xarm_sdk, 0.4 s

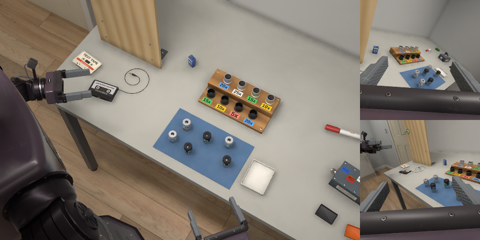R 399 -227 990, 26 96 -7, 96 -27 -11, 110. L 324 303 1021, 91 -42 -7, -36 -85 38, 110. Base. Camera 128 -504 2189, 26 40 -88, 81 -58 -2
right.set_servo_cartesian([398.6, -227.1, 990.1, -123.3, -82.6, 17.8])
right.set_gripper_position(850)
left.set_servo_cartesian([324.3, 302.7, 1020.9, 100.6, -67.4, 55.5])
left.set_gripper_position(850)
base.move(0.0, 0.0, 0.0)

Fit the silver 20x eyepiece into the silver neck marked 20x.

right.set_servo_cartesian([399.8, -227.4, 989.4, -123.2, -82.7, 17.8])
left.set_servo_cartesian([325.5, 302.2, 1020.3, 100.6, -67.4, 55.4])
base.move(86.7, -38.6, 0.1)
